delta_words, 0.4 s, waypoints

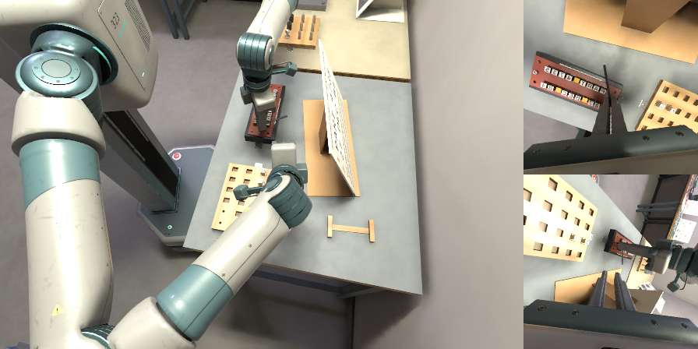R 27 586 357, 5 64 76, -4 -76 65, 17. L -37 668 508, 0 100 0, 33 0 -94, 4. Base. Camera 1540, -5 89 45, 100 5 0

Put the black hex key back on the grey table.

R right 0 L left 2 up 20 away 3 tipnear 4 ccw 3 close 4 B500500500
